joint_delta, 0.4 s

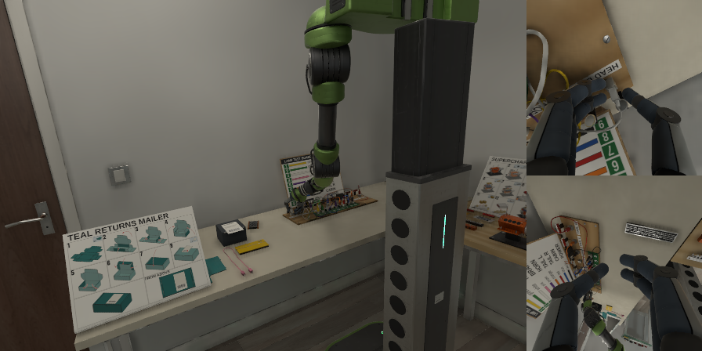R joints 67 5 102 61 -99 122, 364 -516 237, 24 32 -92, -94 -17 -31, 16, tips 0 -17 145, 12 16 147, -12 16 147. L joints -31 15 54 111 67 127, 599 78 45, 49 10 -87, 44 83 34, 22, tips 0 20 146, 12 -20 147, -12 -18 146. Torso joints 764. Base. Camera -649 822 604, 88 -41 -23, -44 -89 -9

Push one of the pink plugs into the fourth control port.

R500500500500500500499t500500500i500500500m500500500 L497486536509511478499t500500500i500502500m500500500 B500500500
